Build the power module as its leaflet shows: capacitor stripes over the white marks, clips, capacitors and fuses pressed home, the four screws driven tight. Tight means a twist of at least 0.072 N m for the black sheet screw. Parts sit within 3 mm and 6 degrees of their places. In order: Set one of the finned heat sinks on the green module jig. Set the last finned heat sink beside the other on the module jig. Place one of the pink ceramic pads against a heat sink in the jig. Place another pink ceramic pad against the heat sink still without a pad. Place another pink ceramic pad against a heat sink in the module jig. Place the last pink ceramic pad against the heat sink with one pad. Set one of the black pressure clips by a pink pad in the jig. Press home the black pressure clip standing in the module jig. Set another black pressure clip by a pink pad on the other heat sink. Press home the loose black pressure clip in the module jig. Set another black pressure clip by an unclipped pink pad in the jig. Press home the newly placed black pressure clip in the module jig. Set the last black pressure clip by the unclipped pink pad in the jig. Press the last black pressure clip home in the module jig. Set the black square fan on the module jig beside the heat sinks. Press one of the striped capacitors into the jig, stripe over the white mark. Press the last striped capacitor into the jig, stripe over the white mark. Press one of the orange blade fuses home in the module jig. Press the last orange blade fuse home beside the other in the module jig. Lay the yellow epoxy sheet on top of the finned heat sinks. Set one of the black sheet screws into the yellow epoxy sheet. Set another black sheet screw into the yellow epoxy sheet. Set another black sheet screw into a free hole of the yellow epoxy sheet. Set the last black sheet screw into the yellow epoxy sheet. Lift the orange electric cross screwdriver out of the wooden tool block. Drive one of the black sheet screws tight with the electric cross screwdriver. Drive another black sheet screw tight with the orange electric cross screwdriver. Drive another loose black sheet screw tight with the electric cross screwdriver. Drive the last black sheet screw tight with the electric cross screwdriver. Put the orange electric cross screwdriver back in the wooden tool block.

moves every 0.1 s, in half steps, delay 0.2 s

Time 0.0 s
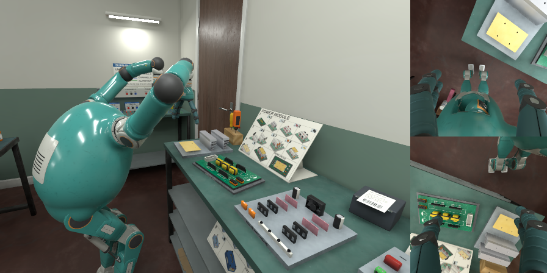C518 R480556486500600500426500568126t500425646i512574647m488574647e472515413 L435552547500600500573500432126t500575645i512426647m488426647e376510590

hold
R500494500e492488498 L500494500e506504502
R498478498e476464495 L498478498e512502507
R496462498502500498500e462438492 L496460498502500498500e512492505
R496448498e456424494 L496448498e510480498
R498442498e458422498 L498442496502500498500e508474492
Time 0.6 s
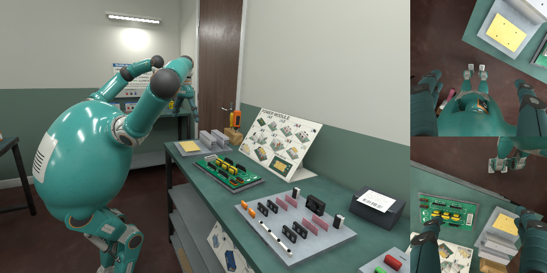C518 R480552485501600501426500568126t500425646i512574647m488574647e469511413 L435548546501600501573500432126t500575645i512426647m488426647e377510591

R500452500502500500500e466430498 L500452498e502472492
R498458500e468432499 L500460500e498470490
R500462500e468430503 L500462500e494470490
R500466502e468428509 L500466500e495474488
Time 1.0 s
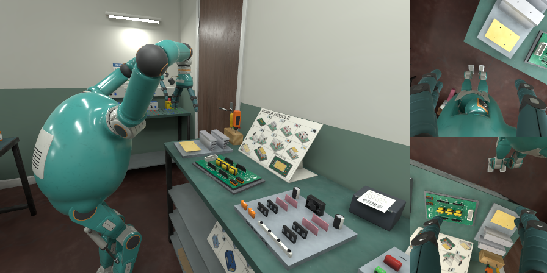C518 R479540485501600502426500568126t500425646i512574647m488574647e460495412 L435536546502600502573500432126t500575645i512426647m488426647e378504589

R502480504498500502500e469428515 L502484504498500502500e494482490
R506498506e479450519 L506502508496500504500e500502496
R506508504498500502500 L506510506e506510500
hold
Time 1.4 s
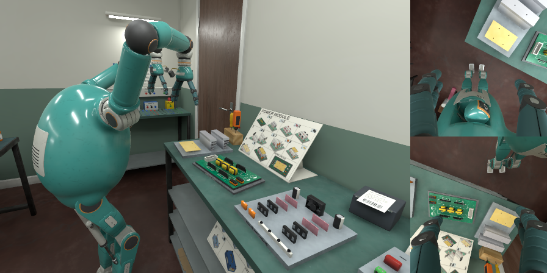C518 R479534485501600501426500568126t500425646i512574647m488574647e453479414 L435530546501600501573500432126t500575645i512426647m488426647e377499587

R500496500
hold
hold
B501498498
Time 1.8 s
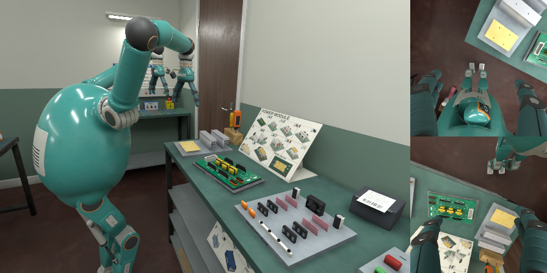C518 R480535486500600500426500568126t500425646i512574647m488574647e452477416 L436532547500600500573500432126t500575645i512426647m488426647e378500587

B502493493
B503488487
B504483482
B506478477
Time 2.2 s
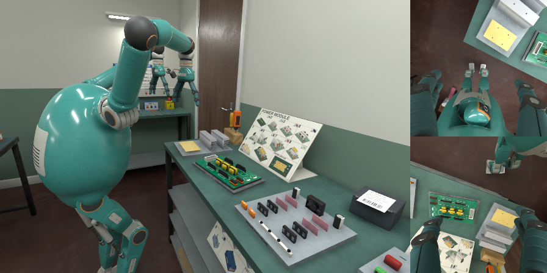C518 R481535484500600500427500569126t500425646i512574647m488574647e453477415 L438532545501600500572499431126t500575645i512426647m488426647e380500586

B507474473
B508471469
B508468467
B508466465
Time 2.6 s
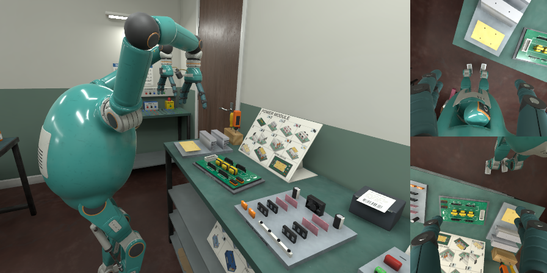C518 R490535470500600500433500574126t500425646i512574647m488574647e456477405 L452532535501600500567500426126t500575645i512426647m488426647e395500581

B509464463
B509464462
B509464462
B509465463
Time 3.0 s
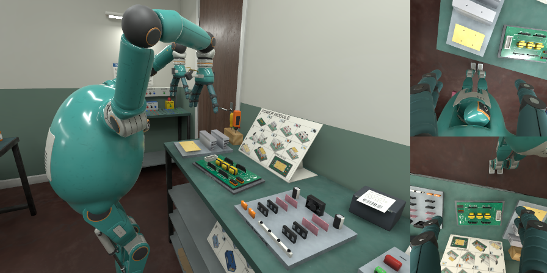C518 R502535448500600500441500581126t500425646i512574647m488574647e461477388 L471531517501600500558500419126t500575645i512426647m488426647e419500570

B508467464
B507469467
B507472470
B507475474
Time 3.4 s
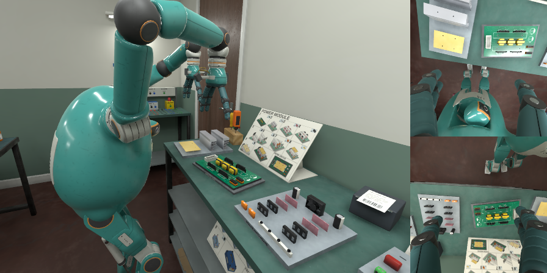C518 R511535426500600500451500587126t500425646i512574647m488574647e463477370 L488532497500600500549500413126t500575645i512426647m488426647e443500556

B506480479
B504485484
B503489489
B501494494
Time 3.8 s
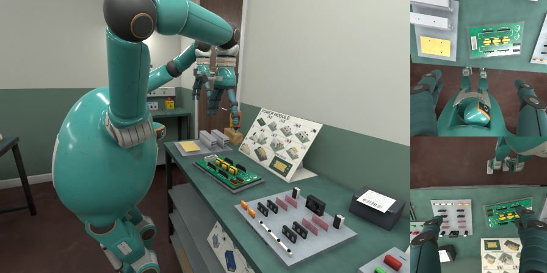C518 R516535410500600500457500591126t500425646i512574647m488574647e464477357 L498532483500600500542500409126t500575645i512426647m488426647e459500544

hold
hold
hold
hold
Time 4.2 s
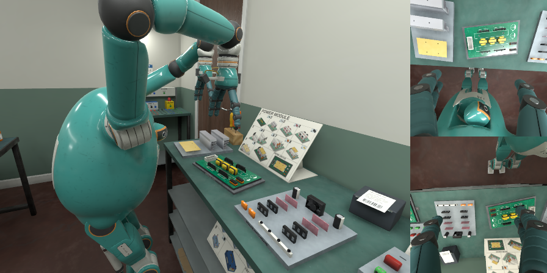C518 R517535406500600500459500591126t500425646i512574647m488574647e464477354 L500531480500600500541500409126t500575645i512426647m488426647e463500540

hold
E502501
E518511
E547529
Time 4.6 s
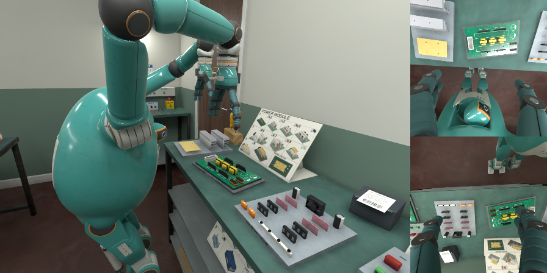C518 R517535407500600500459500591126t500425646i512574647m488574647e464477354 L500531480501600500541500409126t500575645i512426647m488426647e462500540

E580548
E604562
E611566
E598559
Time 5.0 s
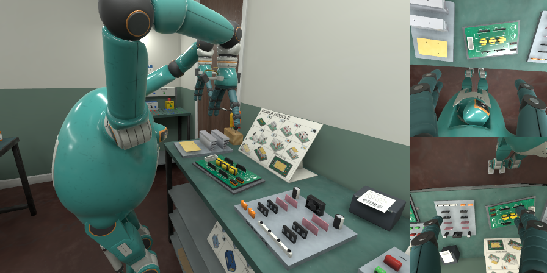C518 R517535407500600500459500591126t500425646i512574647m488574647e464477354 L500531480501600500541500409126t500575645i512426647m488426647e462500540

E569542
hold
hold
hold
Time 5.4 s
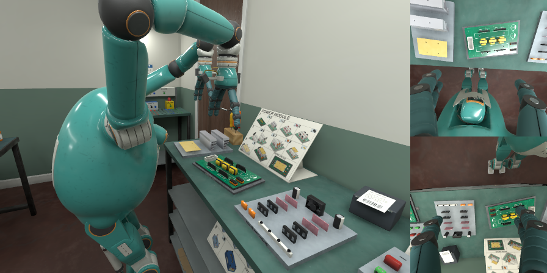C518 R517535407500600500459500591126t500425646i512574647m488574647e464477354 L500531480501600500541500409126t500575645i512426647m488426647e462500540

hold
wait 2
R501502498t500501500i500499500m500499500 L501502502500498500500t500499500i500501500m500501500
R499514489t500509500i500491500m500491500e510516480 L505512518500492500500t500491500i500509500m500509500e490496514
R500530479t500512500i500488500m500488500e521536458 L512526537500482500500t500488500i500512500m500512500e477490528
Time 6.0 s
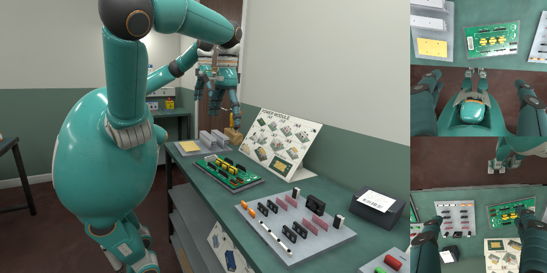C518 R517535407500600500459500591126t500425646i512574647m488574647e464477354 L500531480501600500541500409126t500575645i512426647m488426647e462500540

R500544465t500511500i500489500m500489500e531558438 L518538558500470500500t500489500i500511500m500511500e467488540
R501558454t500508499i500490499m500490499e527566433 L525550577500462500500t500491500i500511500m500511500e469504547
R501570448t500507500i500489500m500489500e509558442 L529560590500454500500t500493500i500511500m500511500e474524553
R500578446t500506500i500489500m500489500e485536460 L532570600500450500500t500494500i500511500m500511500e477536556
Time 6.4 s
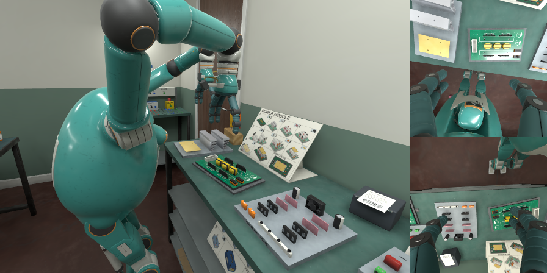C518 R516541402500600500459500591109t500436646i512562647m488562647e468484345 L502537488500600500553500415110t500564646i512437647m488437647e458498546

R499574449t500506500i500488500m500488500 L533572604500448500500t500494500i500511500m500511500e476536551
R499564454t500507500i500489500m500489500 L533572606500448500500t500494500i500511500m500511500
R499550462t500508500i500490500m500490500 L531570605502448501500t500493500i500511500m500511500
R500536473t500508500i500495500m500495500 L533570606502446501500t500492500i500511500m500511500
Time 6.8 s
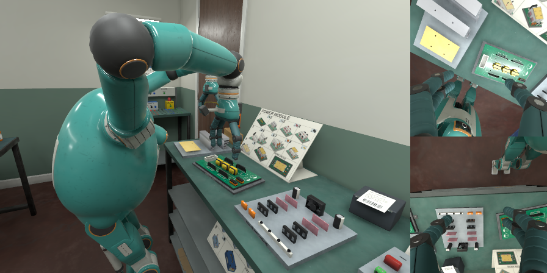C518 R517557391500600501459499591089t500444646i512550647m488550647e466493336 L509551509500600500580500440089t500556646i512450647m488450647e453505557

R500518485t500509500i500497500m500497500 L533570604501446498500t500491500i500505500m500505500
R499506496t500505500i500499500m500499500 L533572604502448499500t500491500i500505500m500505500
R500500500t500504500i500493499m500493499 L533570604502448501500t500491500
Rt500500499i500499500m500499500 L532570602500450500500t500501500i500501500m500501500
